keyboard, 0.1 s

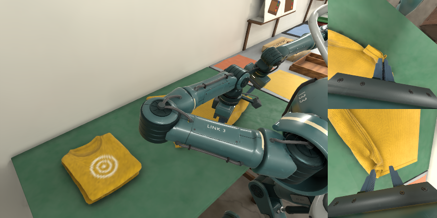R 362 560 859, -23 92 32, -62 -39 68, 38. L 196 539 586, -7 100 4, -50 0 -87, 4. Base. Camera 638, -1 62 79, 100 1 0

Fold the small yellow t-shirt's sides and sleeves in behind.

R> d1 s2 i1 e3 j1
